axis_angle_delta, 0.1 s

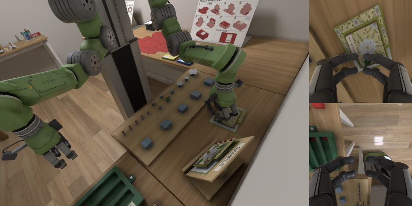R 300 -515 910, 0 4 -100, -100 -1 0, 22, tips 18 -19 131, 18 19 130, -18 19 131, -18 -19 130. L 567 -6 819, -1 3 -100, 94 -33 -2, 11, tips 19 14 130, 18 -13 131, -18 -14 130, -18 14 130. Base. Camera 731 -429 1312, -60 43 -67, 70 69 -18

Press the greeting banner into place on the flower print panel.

right position: 0.0 0.0 0.0; gripper: 2.2; thumb: 0.0 -0.1 0.0; index: 0.0 0.0 0.0; middle: 0.0 0.0 -0.1; ring: 0.0 0.0 0.0
left position: -0.3 2.0 0.0; rotation: 0.58 -0.13 0.81 8.1; gripper: 1.3; thumb: 0.0 0.0 0.0; index: 0.0 -0.1 0.0; middle: 0.0 0.0 0.0; ring: 0.0 0.0 0.0
base: 0.0 0.0 0.0
